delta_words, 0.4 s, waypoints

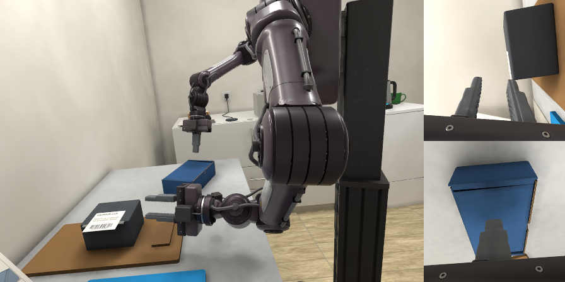R -93 289 982, -14 93 -35, 93 0 -37, 0. L -175 296 553, -98 -3 21, -8 97 -24, 31. Base. Camera 1227, -3 26 97, 100 10 0

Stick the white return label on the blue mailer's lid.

R right 0 tipaway 0 open 1 L left 20 down 12 near 40 tipaway 12 ccw 10 tipright 5 B500500500
